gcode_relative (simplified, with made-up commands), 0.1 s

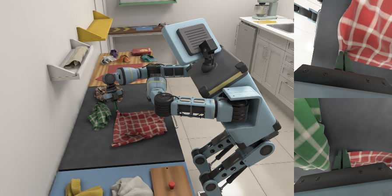R 665 -158 830, -17 30 -94, -87 -50 -1, 2. L 412 -166 817, 1 -2 -100, 99 16 1, 2. Base. Camera 529 1168 1600, -4 -88 -46, -100 7 -4

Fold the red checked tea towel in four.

T1 G91 G1 X0.1 Y1.7 Z8.5 A0.4 B-0.3 C-1.6 S0.0
T2 G91 G1 X0.7 Y3.4 Z9.8 A-1.1 B-0.6 C-0.7 S0.0
